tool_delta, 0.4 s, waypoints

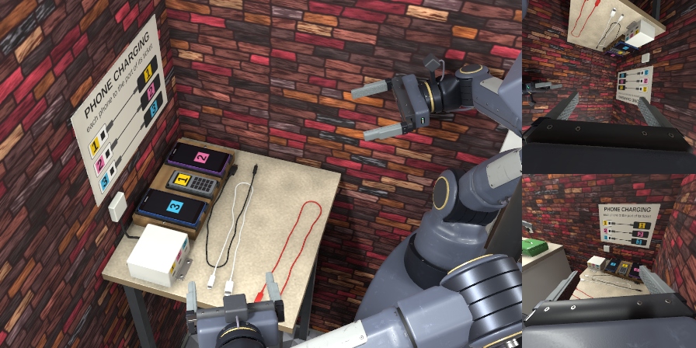R 213 815 927, -96 25 -9, -11 -7 99, 110. L -43 803 508, -13 35 93, -99 1 -14, 110. Camera 1997, 0 73 68, 100 0 0

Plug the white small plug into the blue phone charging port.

R500500501 L507501519505512498500
